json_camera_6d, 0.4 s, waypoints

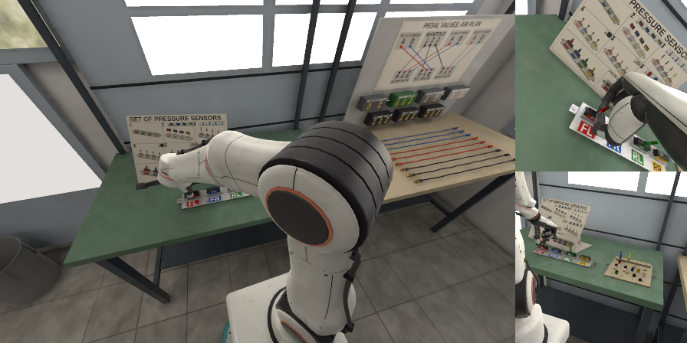R -272 81 757, -2 69 73, -25 -71 66, 0, tips 25 53 153, 27 78 156, 9 64 89, -14 61 79, -31 59 72. Base. Camera 1492, 0 -72 -70
{"arm": {"position": [-0.272, 0.081, 0.757], "rotation": [-0.969, 0.166, -0.182, -0.245, -0.709, 0.661], "gripper": 0.000, "thumb": [0.025, 0.053, 0.153], "index": [0.027, 0.078, 0.156], "middle": [0.009, 0.064, 0.089], "ring": [-0.014, 0.061, 0.079], "little": [-0.031, 0.059, 0.072]}, "base": [0.000, 0.000, 0.000]}

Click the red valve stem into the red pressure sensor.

{"arm": {"position": [-0.271, 0.092, 0.767], "rotation": [-0.969, 0.167, -0.180, -0.245, -0.708, 0.663], "gripper": 0.000, "thumb": [0.027, 0.061, 0.151], "index": [0.028, 0.070, 0.152], "middle": [0.009, 0.063, 0.089], "ring": [-0.014, 0.060, 0.079], "little": [-0.030, 0.059, 0.073]}, "base": [0.000, 0.000, 0.000]}
